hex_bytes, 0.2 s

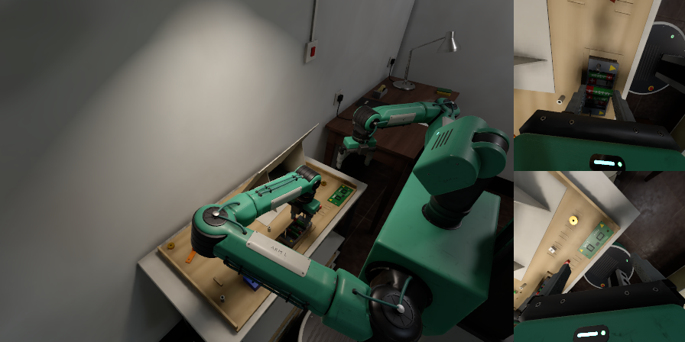R 385 686 840, -1 100 0, 99 1 15, 110. L 154 791 637, -1 100 0, 75 1 -66, 48. Camera 882, -1 65 76, 100 1 0

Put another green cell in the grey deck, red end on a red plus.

7FD7FD7FE80080080100080E80F81E8008008019B1
